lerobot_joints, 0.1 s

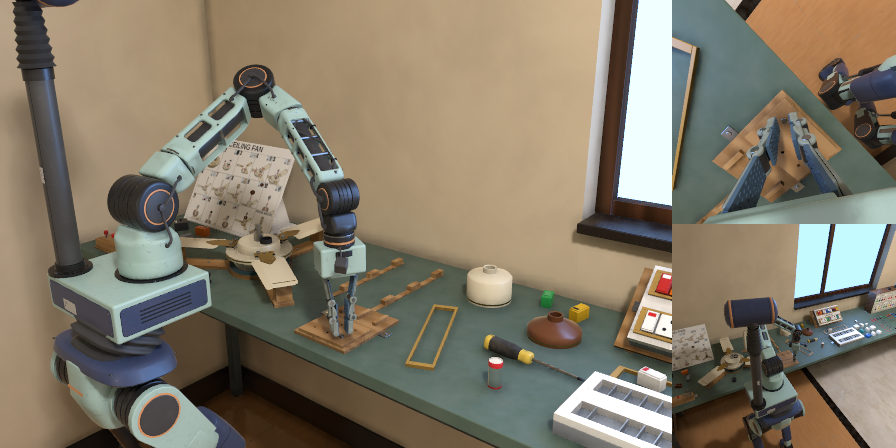R joints -4 56 -70 124 69 57 12, 276 -310 48, 0 0 -100, -87 50 0, 17. Torso joints 322. Base. Camera -651 -1167 689, 69 65 -31, 67 -74 -3
{"j1.pos": -3.5, "j2.pos": 56.3, "j3.pos": -70.1, "j4.pos": 123.7, "j5.pos": 68.7, "j6.pos": 57.0, "j7.pos": 12.3, "grip.pos": 13, "t1.pos": 322.4, "forward.pos": 0.0, "left.pos": 0.0, "turn_left.pos": 0.0}

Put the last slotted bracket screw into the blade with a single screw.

{"j1.pos": -2.9, "j2.pos": 56.9, "j3.pos": -68.8, "j4.pos": 123.8, "j5.pos": 70.0, "j6.pos": 56.0, "j7.pos": 11.6, "grip.pos": 13, "t1.pos": 322.4, "forward.pos": 0.0, "left.pos": 0.0, "turn_left.pos": 0.0}
